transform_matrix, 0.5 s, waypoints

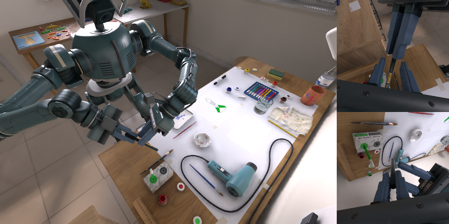R 509 -174 243, 53 50 -69, -40 86 32, 12. L 525 -149 232, -17 -74 -65, -84 46 -30, 31. Base. Camera 788 -262 674, -50 44 -75, 66 75 0
right matrix: -0.748 -0.396 0.532 0.509 -0.104 0.862 0.496 -0.174 -0.655 0.316 -0.686 0.243; gripper: 0.012
left matrix: -0.520 -0.837 -0.171 0.525 -0.488 0.455 -0.744 -0.149 0.701 -0.303 -0.646 0.232; gripper: 0.031
base: 0.000 0.000 0.000

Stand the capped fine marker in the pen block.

right matrix: -0.798 -0.360 0.484 0.514 -0.128 0.885 0.448 -0.169 -0.589 0.295 -0.752 0.240; gripper: 0.000
left matrix: -0.519 -0.837 -0.171 0.506 -0.488 0.455 -0.745 -0.057 0.702 -0.304 -0.644 0.257
